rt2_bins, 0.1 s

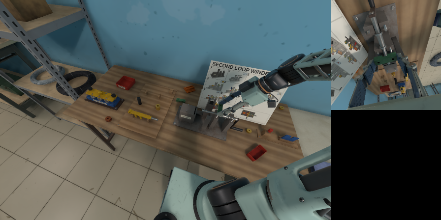R 432 22 171, 0 46 -89, -100 -1 -1, 63. Base. Camera -11 161 642, 56 21 -80, 34 -94 0

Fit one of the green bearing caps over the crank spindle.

0 128 128 126 128 128 128 156 128 128 128
